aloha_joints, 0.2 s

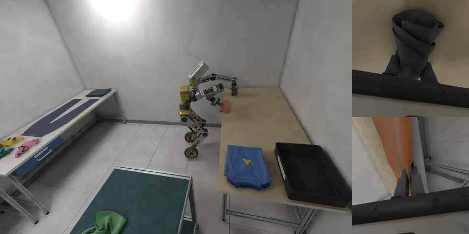R joints 109 3 -131 130 -135 93 60, 399 -72 818, 80 -17 -58, -57 13 -81, 8. L joints 96 21 -110 46 -74 78 86, 615 213 827, 5 -1 -100, 89 -46 5, 35. Torso joints 298. Base. Camera 34 -1970 1913, -11 84 -54, 99 5 -13
[1.672, 0.364, -1.915, 0.806, -1.295, 1.363, 1.503, 0.32, 1.898, 0.046, -2.282, 2.265, -2.356, 1.620, 1.041, 0.07, 0.298, 0.000, 0.000, 0.000]

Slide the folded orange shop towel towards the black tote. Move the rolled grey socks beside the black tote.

[1.683, 0.366, -1.912, 0.809, -1.292, 1.375, 1.503, 0.32, 1.924, 0.070, -2.259, 2.272, -2.331, 1.599, 1.011, 0.05, 0.298, 0.000, 0.000, 0.000]
